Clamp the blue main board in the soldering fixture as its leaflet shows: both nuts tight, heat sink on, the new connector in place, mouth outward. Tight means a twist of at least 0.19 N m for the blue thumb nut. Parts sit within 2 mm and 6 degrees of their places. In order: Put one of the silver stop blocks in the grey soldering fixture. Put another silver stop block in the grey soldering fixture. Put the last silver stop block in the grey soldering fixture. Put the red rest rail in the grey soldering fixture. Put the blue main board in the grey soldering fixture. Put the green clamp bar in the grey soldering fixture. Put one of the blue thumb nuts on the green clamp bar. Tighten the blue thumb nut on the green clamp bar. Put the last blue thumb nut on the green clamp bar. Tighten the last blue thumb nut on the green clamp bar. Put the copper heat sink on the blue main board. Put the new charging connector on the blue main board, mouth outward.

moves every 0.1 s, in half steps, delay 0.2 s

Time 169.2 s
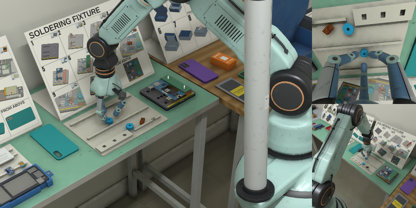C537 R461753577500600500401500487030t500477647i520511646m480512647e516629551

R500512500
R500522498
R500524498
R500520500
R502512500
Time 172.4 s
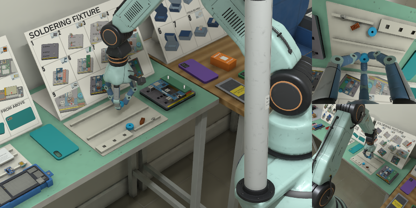C537 R476745586499600500415499447019t500482646i516509647m485508646e527620554

R600500564502422498500
R598500562502424498500
R600500562500422500500
R598500562500424500500
R594504561502428498500
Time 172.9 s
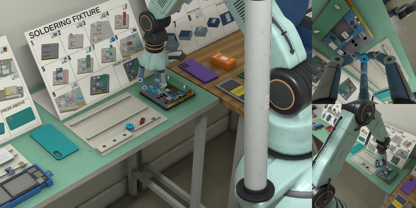C537 R503745604499600500472500404019t500482646i516509647m486508646e540616562

R581508551502438498500
R562512538500458498500
R542516526500478500500
R521512513502490500500
hold
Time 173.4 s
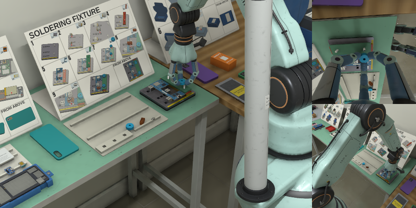C537 R523747617499600500519500402019t500482646i516509647m486508646e548617569

hold
hold
hold
R498500502498500500500
hold
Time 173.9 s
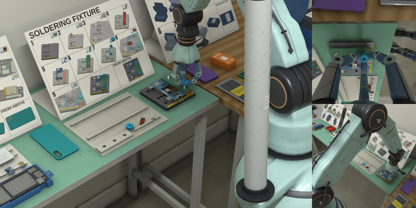C537 R524748617500600501521501402019t500482646i516509647m486508646e549617569

R500502502
R500504500
R500504500
R500504500
R500504500
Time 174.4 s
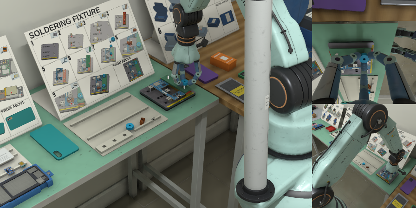C537 R523748617500600500521500402019t500482646i516509647m486508646e548618570

R500504500
R500504500
R500506500
R500506500
R500506500
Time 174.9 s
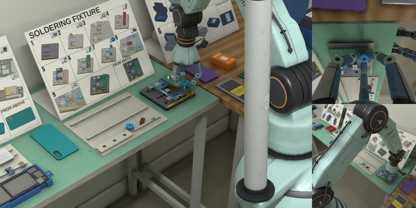C537 R523750617500600500521500402019t500482646i516509647m486508646e548618571

R500504500
R500504500
hold
hold
R500500500
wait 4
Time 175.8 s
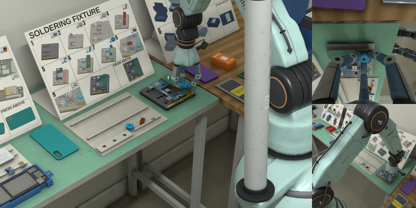C537 R523751617500600500521500402019t500482646i516509647m485508646e548619571

hold
R500500500500550500500
R500500502500598500500
R500502502498614500500i487495494m510493495
R500502500498616500500
R500500500500616498500
R500500500500616498500
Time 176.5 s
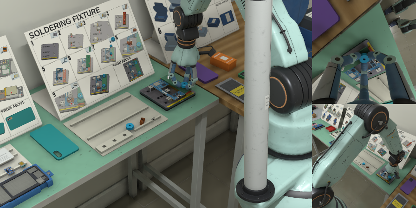C537 R523751617499600499444499417019t500482646i516509647m486509646e548619571

R500502500500616500500
R500502500500616500500
R500500500500616500500
R500500500500616500500
R500500500500618500500
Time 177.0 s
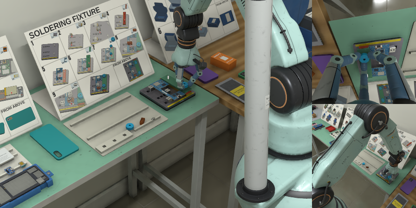C537 R524751617499600500401499513019t500482646i516509647m485508647e548619571

R500500500500616500500
R500502500500618500500
R498502500500616500500
R498500500500616500500
R500500500500616500500
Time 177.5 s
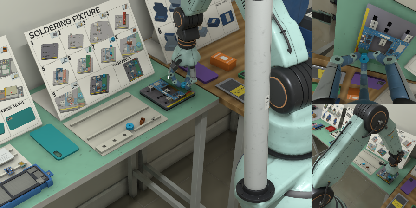C537 R524751617500600501478499598019t500482646i516509646m485508647e548619571

R500500500500618500500
R498500500500616500500
R498502500500616500500
R500502500500616500500
R500500500500618498500
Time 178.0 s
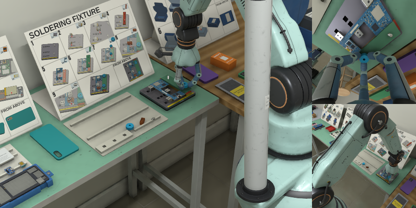C537 R524751617500600500570500571019t500483646i515509646m485508647e548619571

R498500500500618498500
R498502500500614500500
R500500500500618500500
R500500500500618500500
R500502500502608500500
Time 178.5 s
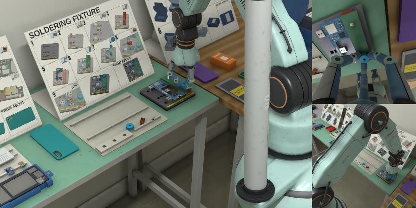C537 R523751617501600499595499468019t500483646i516509647m485508647e547619571

R500500500500566498500i489493495m512493494
R500500500500524500500
R500502500500504500500
R500500500
hold
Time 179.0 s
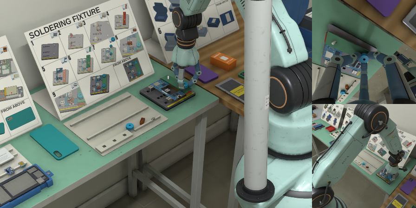C537 R523751617500600499566499425019t500483646i516509647m485509647e547619571

Rt500506498i491496496m508494496
Rt500502499i497499499m503498499
Rt500499500i501500500m499501500
Rt500497500i503502500m497502500
Rt500496500i503502500m497502500
hold
Rt500499500m497501500
hold
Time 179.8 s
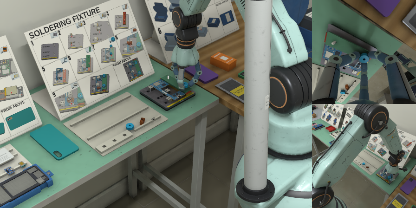C537 R523751617500600499566499425027t500478647i520511647m482511647e547619571

R500500500500492500500
R500500500500452500500t500499500
R500500500500408502500t500499500
R500500502500388502500
R502500502500386502500
R500502500500386502500
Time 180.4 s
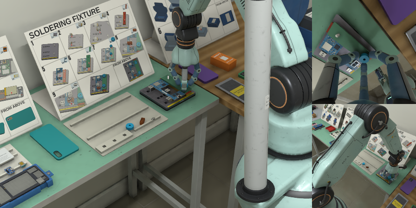C537 R523751617500600500593500464029t500477647i520511647m480511647e547619571

R500500500500382500500
R500500498500382500500
R500500500500384500500
R500500500500384500500
R500500500500386500500
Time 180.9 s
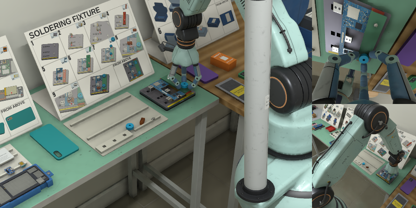C537 R523751617500600500573500568029t500477647i520511647m480511647e547619571

R500500500498384500500
R500500500498384500500
R500500500500386502500
R500500500500384502500
R500500500500384500500
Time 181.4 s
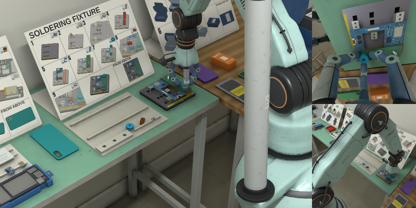C537 R523751617500600500472500596029t500477647i520511647m480511647e548619571

R500500500500382500500
R500500500500382500500
R500500500500384500500
R500500500500382500500
R500500500500386500500
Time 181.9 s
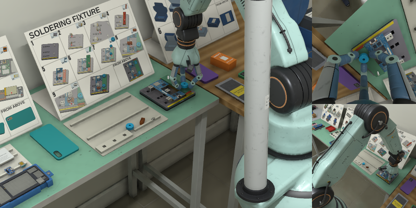C537 R523751617500600500402500517029t500477647i520511647m480511647e548619571

R500500500500384500500
R500500500500386500500
R500500500500384500500
R500500500500384500500
R500500500500384500500
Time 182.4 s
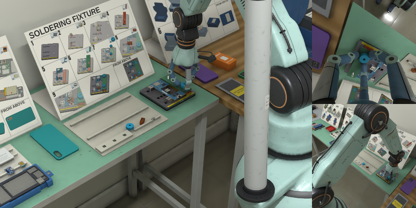C537 R523751617500600500440500420029t500477647i520511647m480511647e548619571

R500500500500392500500t500505500i494497499m505497499
R500500500500436500500
R500500500500476500500t500505500m505497500
Rt500505500i500500499m502499500
Rt500502499i497498499m503499499
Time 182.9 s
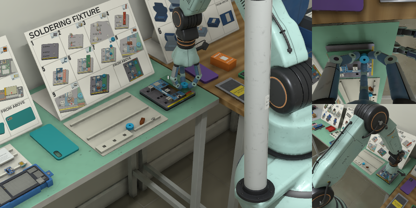C537 R524751617500600500521500402022t500481647i517510647m483509647e547619571

Rt500505497i492495496m507496496
Rt500505497i490494496m508496496
Ri491495496
Ri492495496
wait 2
R500500500500550500500
R500500500500598500500
R500500500500614500500
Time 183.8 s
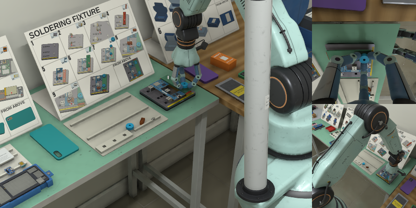C537 R523751617500600500506500400020t500482646i516509646m485509646e548619571

R500500500500618500500t500507497i490496495m509495495
R500500500500618500500i489495495m510494495
R500500500500616500500t500508497i488495495
R500500500500616498500m509493495
R500500500500616498500
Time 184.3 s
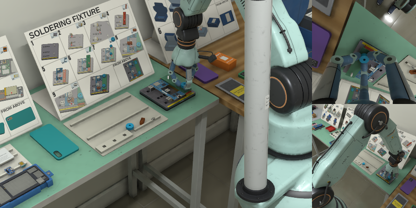C537 R524751617500600500409500459019t500483646i516508646m485509646e548619571

R498500500500618500500t500508496
R500500500500616500500
R500500500500616500500
R498500500500618500500
R500500500500618500500
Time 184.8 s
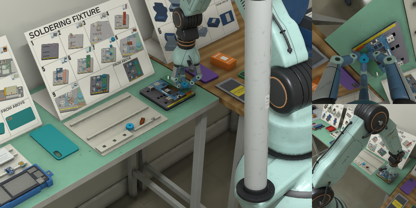C537 R524751617500600500416500554019t500482646i516508646m485508646e548619571

R500500500500618500500
R500500500500614500500
R500500500500616500500
R500500500500616498500
R498500500500618498500
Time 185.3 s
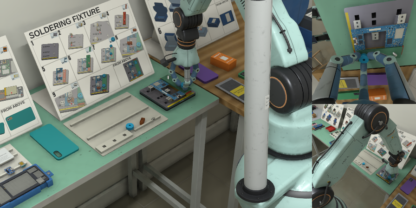C537 R524751617500600500510500599019t500482646i515508646m484508646e548619571

R498500500500616500500
R500500500502616500500
R500500500502616500500
R500500500500618500500
R500500500500618500500
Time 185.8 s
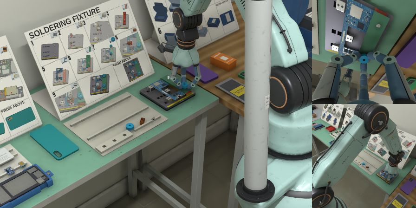C537 R523751617500600500594500535019t500483646i515509646m484508646e547619571

R500500500500616500500
R500500500500614500500
R500500500500608498500
R500500500500566498500
R500500500500524500500
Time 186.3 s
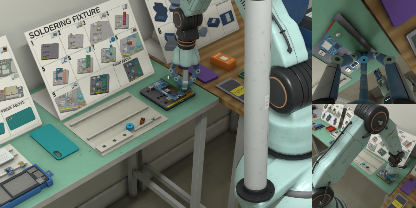C537 R524751617500600500570500429019t500483646i515509646m484508646e547619571

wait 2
Rt500504499i494498498m506497498
Rt500501500i499500500m501500500
Rt500498500i502501500m498501500
Rt500497500i503502500m497501500
R500500500
hold
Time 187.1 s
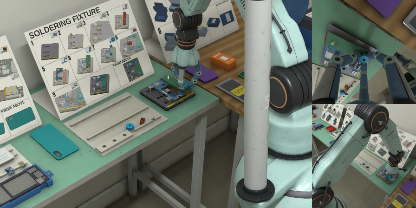C537 R524751617500600500567500426023t500480646i517510647m482510646e547619571

Rt500499500i501501500m499501500
Rt500499500
R500500500500474500500t500499500i501500500
R500500500500428500500t500499500m500501500
R500500500500394500500
R500500500500384500500
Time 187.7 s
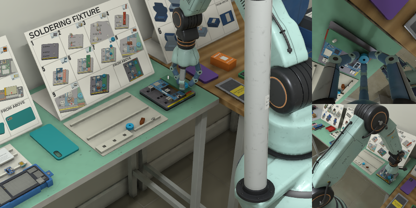C537 R524751617500600500583500445028t500478647i519511647m481511647e547619571

R500500500500384500500
R500500500498384500500
R500500500498384500500
R500500500500386502500
R500500500500382502500
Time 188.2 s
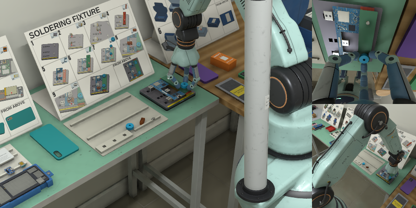C537 R523751617500600500581500559028t500478647i520511647m481511647e547619571

R500500500500382500500
R500500500500382500500
R500500500500382500500
R500500500498384500500
R500500500498386500500
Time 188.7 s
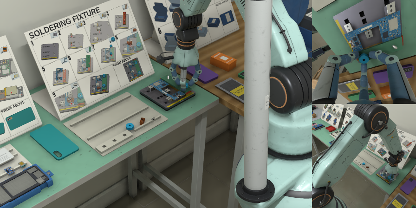C537 R524751617500600500493500600028t500478647i520511647m481511647e548619571

R500500500500386500500
R500500500500382500500
R500500500500382500500
R500500500500384500500
R500500500500384500500
